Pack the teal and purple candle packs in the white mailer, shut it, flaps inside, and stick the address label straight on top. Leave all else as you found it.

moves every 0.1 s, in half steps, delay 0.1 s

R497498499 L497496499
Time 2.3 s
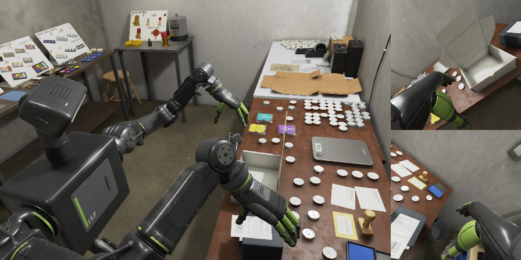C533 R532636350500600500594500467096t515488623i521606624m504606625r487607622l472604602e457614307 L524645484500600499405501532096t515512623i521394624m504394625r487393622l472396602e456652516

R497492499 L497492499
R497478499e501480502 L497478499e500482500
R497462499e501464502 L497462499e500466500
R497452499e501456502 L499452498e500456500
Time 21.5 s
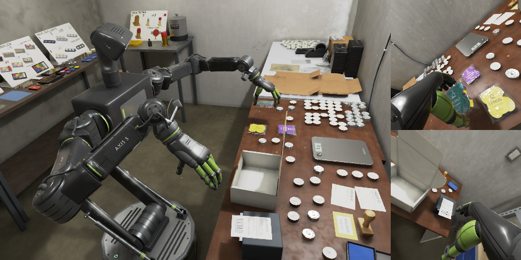C533 R493634393500600500592500461096t515488623i521606624m504606625r487607622l472604602e414616361 L573664548503600499406503533085t515505624i521406625m504404626r487408621l473408608e489628602

L475496401
L475494401
L475494401
L473496402
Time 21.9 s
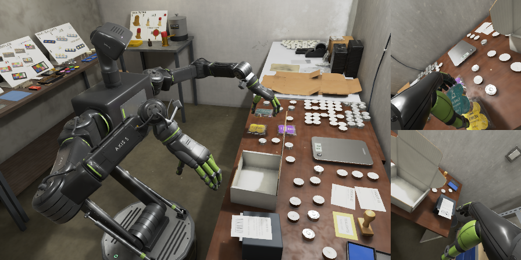C533 R493634393500600500592500461096t515488623i521606624m504606625r487607622l472604602e414616361 L568664526502600499405503532085t514506624i521407625m504405626r487409621l473408608e497632594

L473496402
L473496402e544510444
L475496401
L475494401
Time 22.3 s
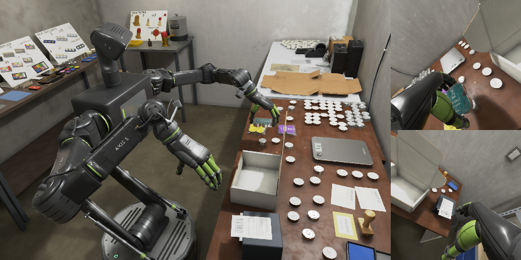C533 R493634393500600500592500461096t515488623i521606624m504606625r487607622l472604602e414617361 L562663504502600499405503532085t514506624i521407625m504405626r487409621l473408608e507635581

L475494401t501488502
L474496404502500499500
L474496404
L474496404499500498500e527502414
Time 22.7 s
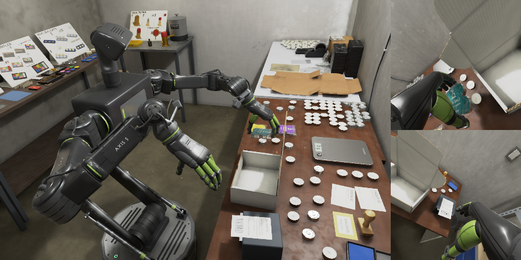C533 R493634393500600500592500461096t515488623i521606624m504606625r487607622l472604602e414617361 L557663483502600500405502532085t514506624i521407625m504405626r487409621l473408608e515637563

L476496403e523496414
L476496403e518496407
L474496404e511496408
L474496404e506494406
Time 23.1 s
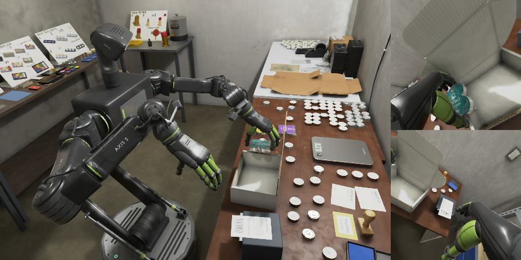C533 R493634393500600500592500461096t515488623i521606624m504606625r487607622l472604602e414616361 L551663461502600499405502532085t514506624i521407625m504405626r487409621l473408608e518636543

L476502407e500496407
L479520419499500498500e494504423
L484542439t502488502
L490564465
